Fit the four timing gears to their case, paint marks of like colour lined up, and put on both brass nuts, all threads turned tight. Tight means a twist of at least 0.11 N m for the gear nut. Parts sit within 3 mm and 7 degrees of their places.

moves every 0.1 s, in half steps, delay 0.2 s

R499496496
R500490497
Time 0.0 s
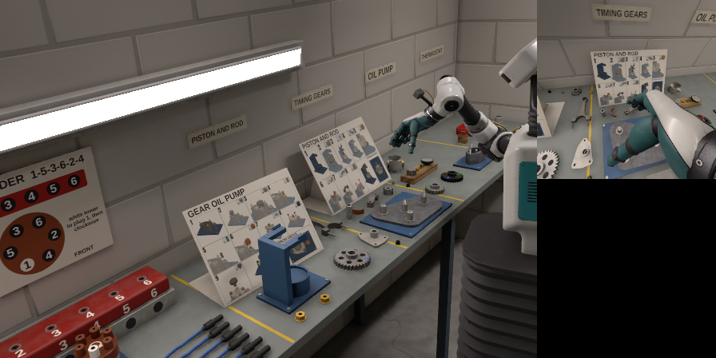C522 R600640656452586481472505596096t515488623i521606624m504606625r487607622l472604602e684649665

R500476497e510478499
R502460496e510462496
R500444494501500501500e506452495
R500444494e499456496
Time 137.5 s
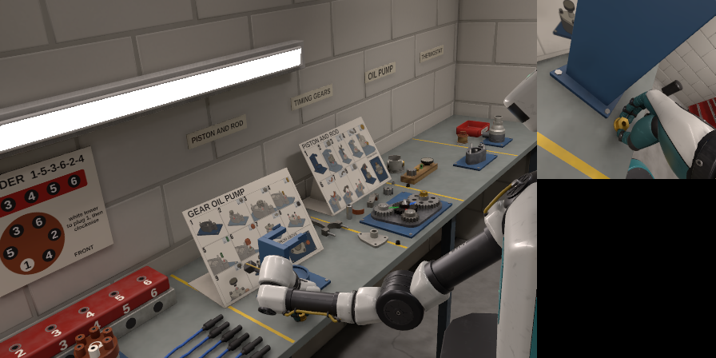C522 R502709533500600500561500579018t515530624i524564626m506562624r490540561l479540555e555657469

R500484497t502511497r500501497l500501498
R500472497
R502456499
R505444496t502511497i499493498r500501499l500501498
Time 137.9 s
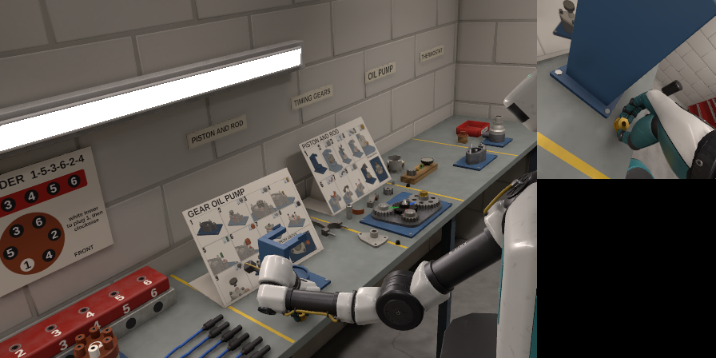C522 R502708533500600500561500579017t515530624i524564625m506562625r490541558l478541553e555657469

R514434492t502512497i499492498m500496499
R527432486t502513496r500501499
R544426483500498500500i499491497r500501499
R557422486500492500500m500496498
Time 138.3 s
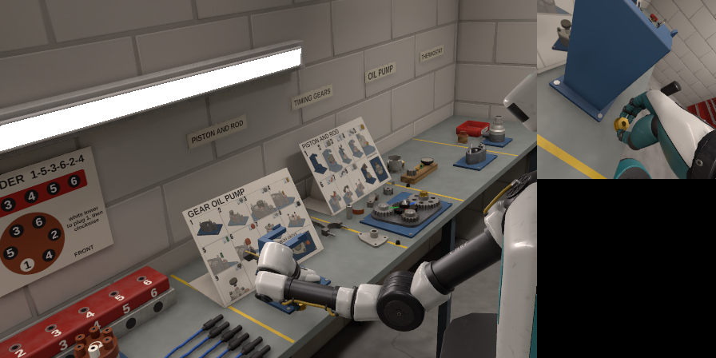C522 R504697532500600500561500579017t515530624i524564626m506562625r490542557l478542551e556659468

R564428506500474500500
R564438530500454500500
R559450551499444498500
R552460558499440498500
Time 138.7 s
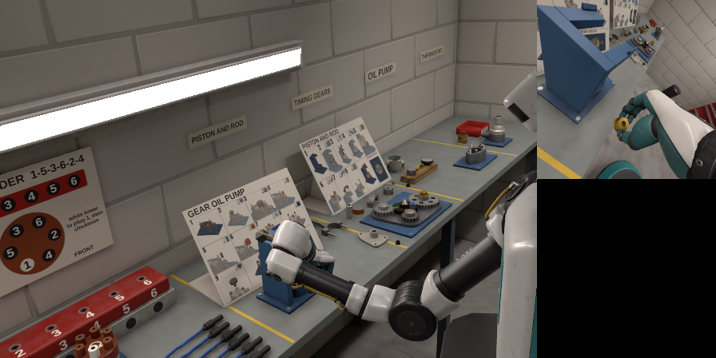C522 R515683532499600500551500586017t515531624i525564625m506561624r490542556l478542551e566666469

R547468558502440499500
R547470558503440500500
R546468556500442500500t503513497r499501500
R543466555500444500500
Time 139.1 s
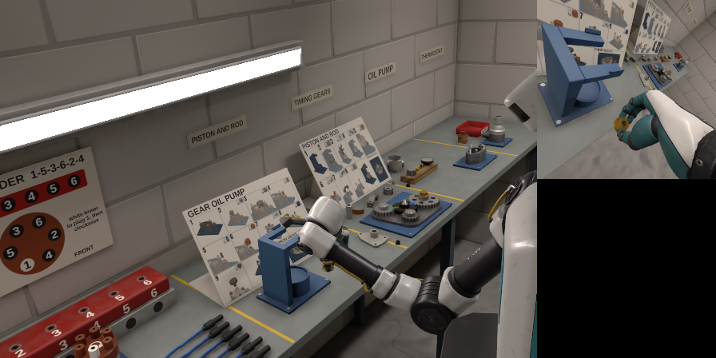C522 R526676544500600500511500599016t515531624i525564625m506561624r490542556l478542551e583669483

R538470549500450500500
R534474544501454502500
R529478533500462500500
R523482525500470500500
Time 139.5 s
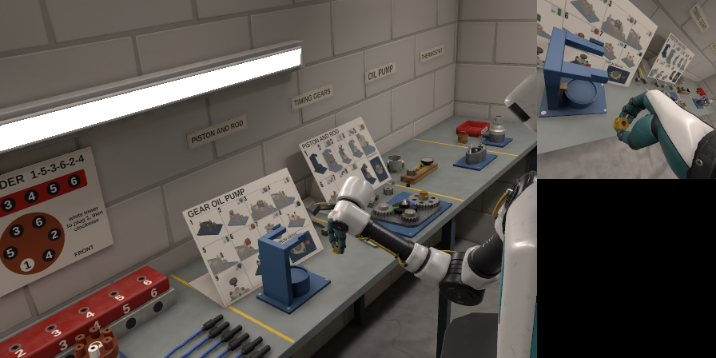C522 R535670557501600500469500595017t515531624i525564625m506561624r490543556l478542551e605661502

R511488512498484501500
hold
hold
Rt504513496i497490497m500497499
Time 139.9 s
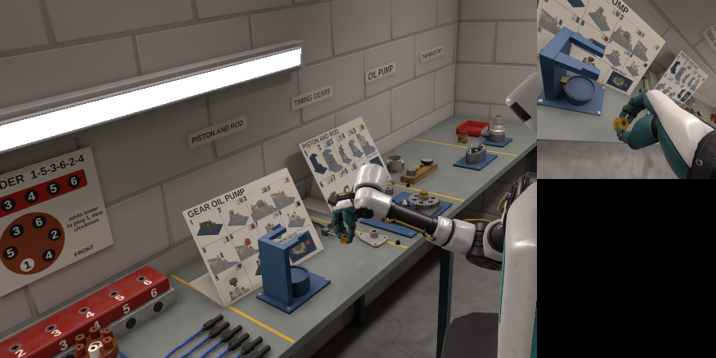C522 R538668560501600500456501590016t515531624i525564625m506561624r489543556l478542551e617653510

hold
hold
hold
R499498498
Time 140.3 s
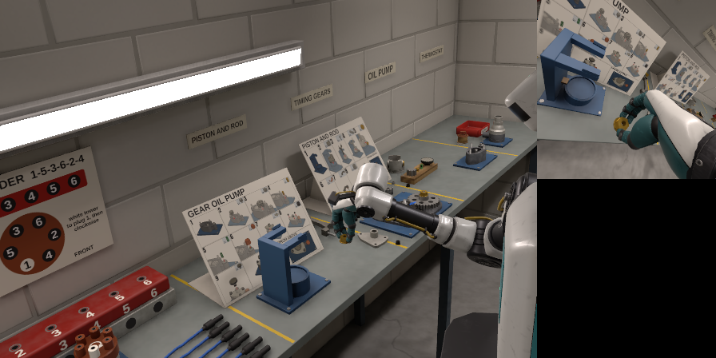C522 R538668560500600499456501590017t516531624i523564625m506561624r489543556l478542551e617653510

hold
hold
Rt501513496
hold
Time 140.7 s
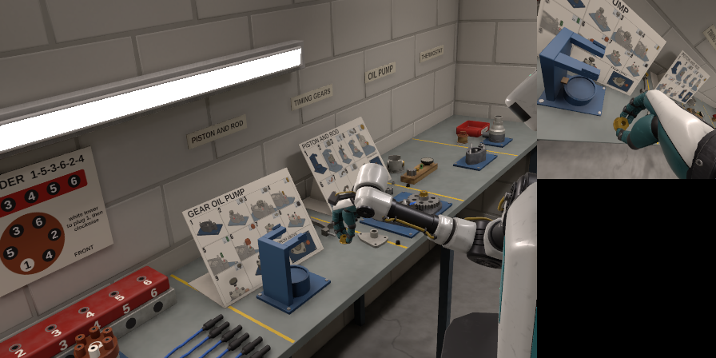C522 R538668561500600499457501590017t517531624i523564625m506561624r489543556l478542551e617653510

B501498499
B504491495
B508481489
B512471483
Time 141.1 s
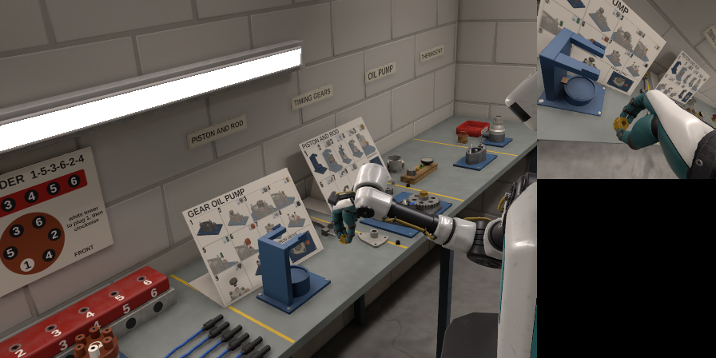C522 R538668561500600500457500590017t516531624i523564625m506561624r489543556l478542551e617653511

B515461478
B518453473
B521445468
B523441465
